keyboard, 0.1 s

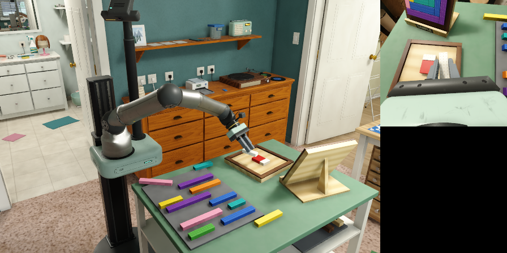R 273 676 1297, 55 67 -49, -66 0 -75, 23. Base. Camera 783, -1 40 92, 100 2 0

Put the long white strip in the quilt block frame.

> d19 f3 w11 e3 x11
